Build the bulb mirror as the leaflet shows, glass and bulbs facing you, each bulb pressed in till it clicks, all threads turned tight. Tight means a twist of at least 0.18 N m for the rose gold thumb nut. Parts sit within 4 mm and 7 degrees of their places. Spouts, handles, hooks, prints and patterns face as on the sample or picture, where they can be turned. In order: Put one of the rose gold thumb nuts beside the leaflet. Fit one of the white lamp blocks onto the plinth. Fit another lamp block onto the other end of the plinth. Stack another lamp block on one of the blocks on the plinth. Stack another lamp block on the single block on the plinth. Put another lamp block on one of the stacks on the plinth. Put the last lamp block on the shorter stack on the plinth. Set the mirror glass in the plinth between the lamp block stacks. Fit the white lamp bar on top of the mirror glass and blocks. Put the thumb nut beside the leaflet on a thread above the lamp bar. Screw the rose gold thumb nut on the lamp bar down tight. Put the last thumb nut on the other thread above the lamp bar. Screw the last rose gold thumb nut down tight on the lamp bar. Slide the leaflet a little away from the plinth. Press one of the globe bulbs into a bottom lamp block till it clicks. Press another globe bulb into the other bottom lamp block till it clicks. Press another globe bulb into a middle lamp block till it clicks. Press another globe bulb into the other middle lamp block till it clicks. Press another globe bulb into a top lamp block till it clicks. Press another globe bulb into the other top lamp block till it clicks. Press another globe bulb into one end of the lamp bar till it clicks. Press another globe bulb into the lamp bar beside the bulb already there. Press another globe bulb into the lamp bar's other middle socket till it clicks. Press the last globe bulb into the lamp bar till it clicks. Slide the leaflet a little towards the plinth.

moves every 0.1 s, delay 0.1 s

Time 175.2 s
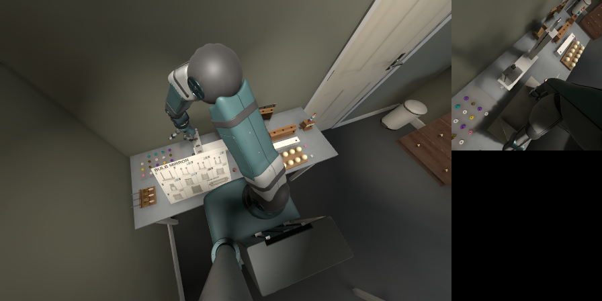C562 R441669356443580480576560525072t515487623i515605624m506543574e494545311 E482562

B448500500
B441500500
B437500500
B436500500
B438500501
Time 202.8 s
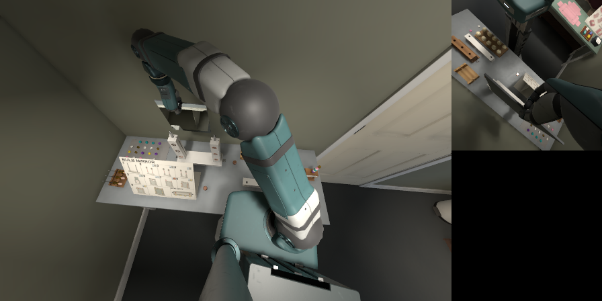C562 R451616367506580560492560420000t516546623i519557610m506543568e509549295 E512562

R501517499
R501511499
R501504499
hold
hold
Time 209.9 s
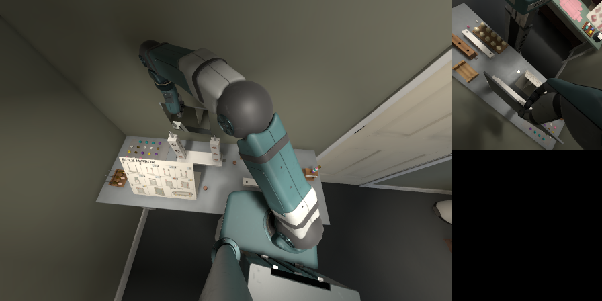C562 R452623369507580560490560421000t518547623i519558610m506543568e508551297 E512562

R503499490500498500500
R502499490500498500500
R502499491
R502499493500499499500
R501499495
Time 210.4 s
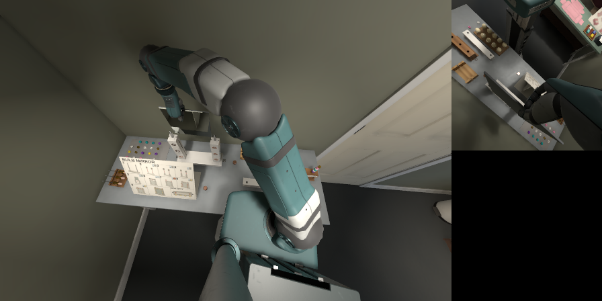C562 R452624365505580560493560420000t518547623i519558610m506543568e509548294 E512562

hold
R500498499500500500500
hold
hold
hold
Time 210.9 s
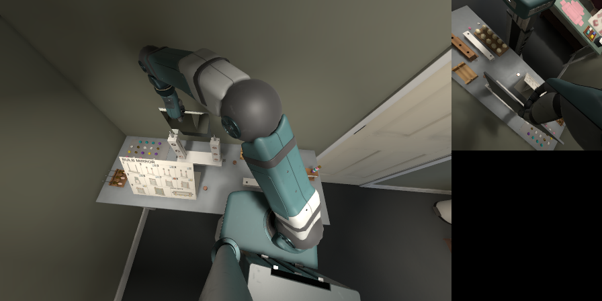C562 R452624364505580560493560420000t518547623i519558610m506543568e509548294 E512562

hold
R501499497
R502499495
R502499493
R501499493
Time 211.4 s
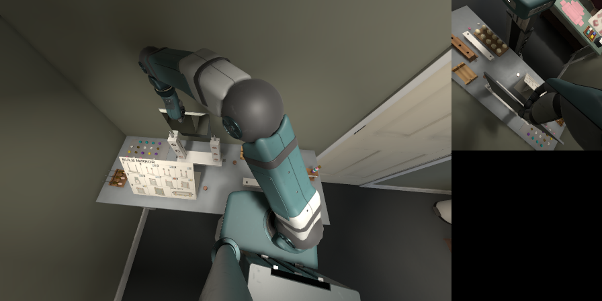C562 R453624363505580560493560420000t518547623i519558611m506543568e510548293 E512562

hold
hold
hold
hold
hold
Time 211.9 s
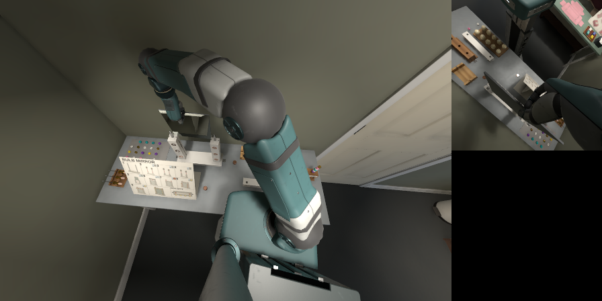C562 R453624362505580560493560420000t518547623i519558611m506543568e510547292 E512562

hold
hold
R501501498
R501504498501500501500
R500506498
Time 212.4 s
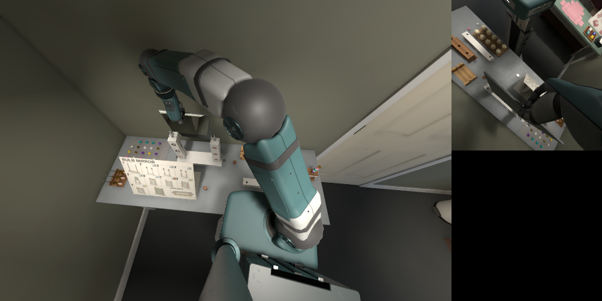C562 R453625362505580560493560420000t518547623i519558611m506543568e510547292 E512562

R500506499
R500506499
R501506500
R501506500
R502508499
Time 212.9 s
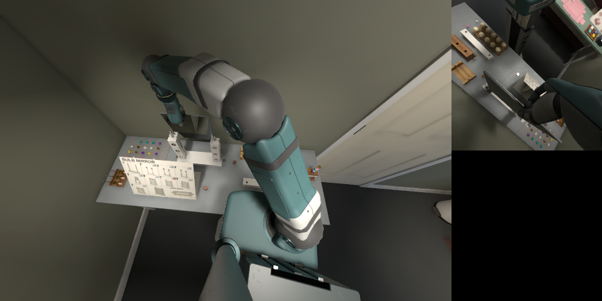C562 R452628362505579561493561421000t518547623i519558610m506543568e510547293 E512562

R502509500
R503508501
R503507502
hold
hold
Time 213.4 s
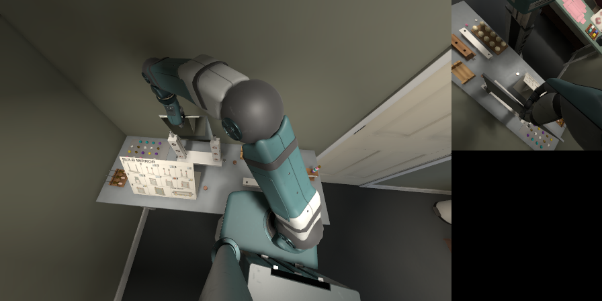C562 R452629362504579561493561421000t514546623i519558610m506543568e509547293 E512562

R504505502
hold
R504502502
R504499502
R503495502
R502492501
R501488500
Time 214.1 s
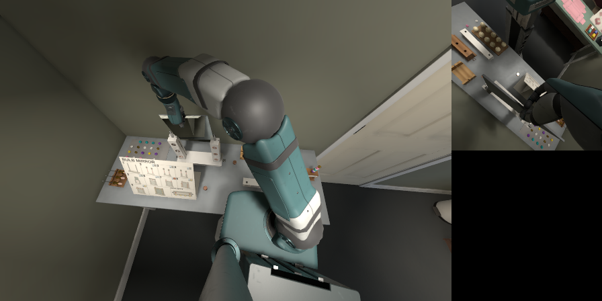C562 R452629362505580560493561421000t514546623i519558610m506543568e510547293 E512562

R500487499
R500488499
R501491499
R501494499
hold
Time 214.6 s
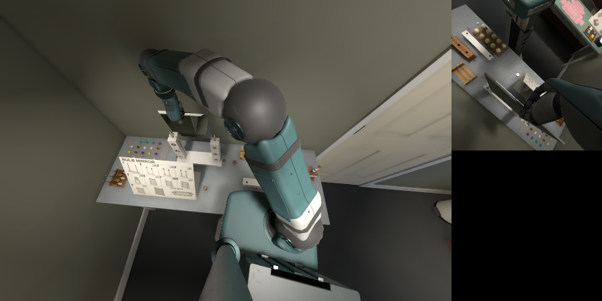C562 R453624362505580560493561421000t515546623i519558610m506543568e510546292 E512562

hold
hold
hold
hold
hold
